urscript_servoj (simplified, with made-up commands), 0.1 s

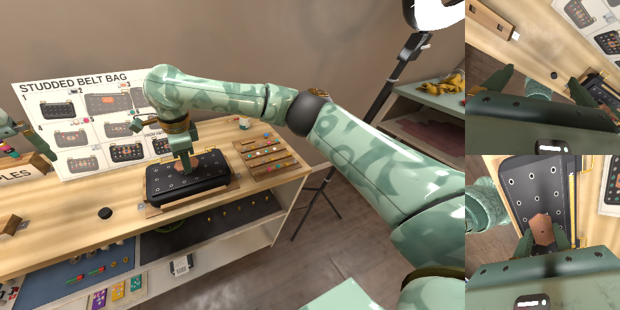R joints 98 13 -80 83 127 -121 20, 534 -27 938, 0 1 -100, 100 0 0, 39. L joints 104 47 -73 84 143 -139 111, 563 309 1020, 0 0 -100, 35 -94 0, 110. Torso joints 244. Base. Camera 184 -30 1281, 67 -27 -70, -37 -93 0
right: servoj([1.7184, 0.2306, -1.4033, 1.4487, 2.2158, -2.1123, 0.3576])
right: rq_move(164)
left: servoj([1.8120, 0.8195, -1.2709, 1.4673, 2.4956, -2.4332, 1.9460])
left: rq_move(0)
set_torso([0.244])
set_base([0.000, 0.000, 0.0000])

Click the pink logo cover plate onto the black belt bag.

right: servoj([1.6884, 0.2267, -1.3832, 1.4446, 2.1933, -2.1267, 0.3597])
right: rq_move(191)
left: servoj([1.8082, 0.8185, -1.2695, 1.4659, 2.4920, -2.4315, 1.9438])
set_torso([0.245])
set_base([0.000, 0.000, 0.0001])
